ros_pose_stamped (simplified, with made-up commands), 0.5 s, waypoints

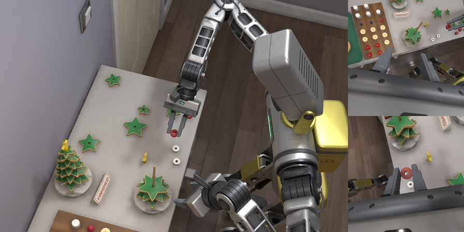R 395 -60 152, 23 63 -74, 94 -34 0, 24. L 375 258 358, 43 -38 -82, -66 -75 0, 55. Base. Camera 483 806 1564, -5 -55 -84, -100 0 6
right_pose: {position: {x: 0.3946, y: -0.0597, z: 0.1521}, orientation: {x: -0.764, y: -0.537, z: -0.292, w: 0.205}}
right_gripper: {position: 0.0243}
left_pose: {position: {x: 0.3753, y: 0.2583, z: 0.3583}, orientation: {x: 0.892, y: -0.336, z: 0.283, w: 0.107}}
left_gripper: {position: 0.0553}
base: {forward: 0.0000, left: 0.0000, turn_left: 0.000}

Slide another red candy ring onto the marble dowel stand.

right_pose: {position: {x: 0.4501, y: 0.0859, z: 0.2593}, orientation: {x: -0.763, y: -0.537, z: -0.295, w: 0.206}}
right_gripper: {position: 0.0229}
left_pose: {position: {x: 0.3752, y: 0.2582, z: 0.3582}, orientation: {x: 0.892, y: -0.336, z: 0.283, w: 0.107}}
base: {forward: -0.0001, left: 0.0000, turn_left: 0.000}
